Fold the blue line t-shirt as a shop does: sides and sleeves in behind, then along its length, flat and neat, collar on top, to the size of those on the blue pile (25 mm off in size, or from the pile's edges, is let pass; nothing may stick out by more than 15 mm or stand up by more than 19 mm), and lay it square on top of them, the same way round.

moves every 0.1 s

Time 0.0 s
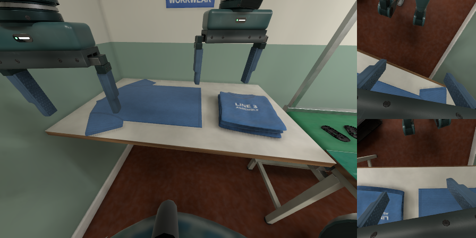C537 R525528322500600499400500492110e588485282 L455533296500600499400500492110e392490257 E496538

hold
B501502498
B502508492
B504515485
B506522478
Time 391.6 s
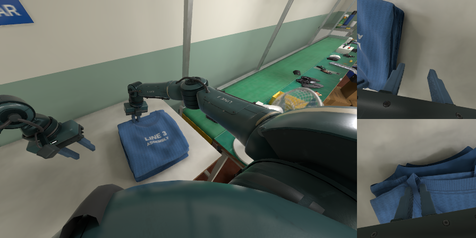C546 R437628367474597497584524549014e513554331 L418598301515599509415517451044e375545230 E470546

R497500499499499501500
R497500499499499502497
R498500499
R499500500500500500497
R498500499
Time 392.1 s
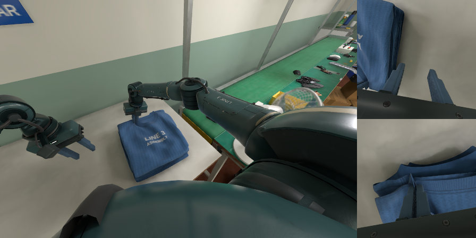C546 R435628366473596495583526550003e512554330 L418598301515599509415517451044e374545230 E470546

R498499499
hold
R499499500
hold
hold
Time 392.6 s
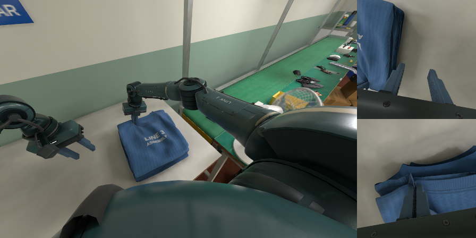C546 R435627365473596495583526550003e512554330 L418598301515599509415517451044e375545230 E470546

R500500500
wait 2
R499499500
R498497500
R498496499
R498496499
R498497499
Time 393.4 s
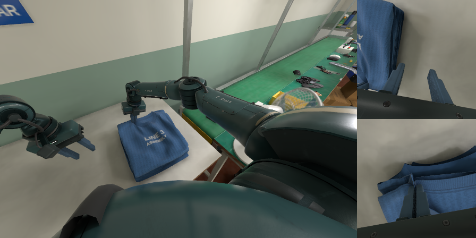C546 R434626365473596496583526550003e511553330 L418598301515599509415517451044e375545230 E470546

R498497499
hold
hold
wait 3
R500503500501501499500
R500506500501501498500
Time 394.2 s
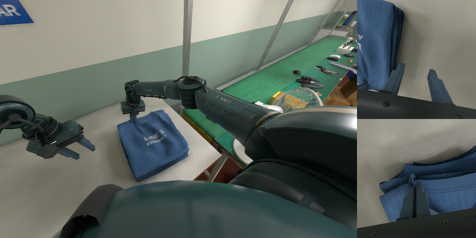C546 R434626365473596496583525549003e511553330 L418598301515599509415517451044e375545230 E470546

R500506500502500497500
R500505500502500497504
R500502500502500497500
R501501500501500498505
R500501500501500498500
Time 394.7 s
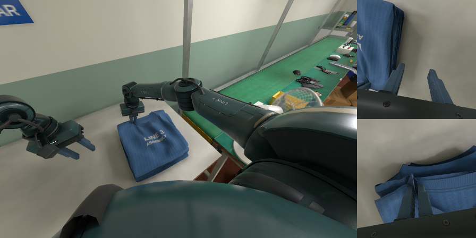C546 R434628365478598499584519550008e508554328 L418598301515599509415517451044e375545230 E470546

R500501501501500498505
R500500500501500498500
R500500500501500498504
R500500500501500498500
R500501500501500499504
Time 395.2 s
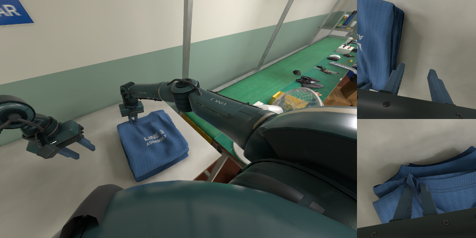C546 R434628365481598501585516550017e506553327 L418598301515599509415517451044e375545230 E470546

R500500500501500499500
R500500500501500499504
R499500500500500499500
R499501500500500499504
R500501500501500499500
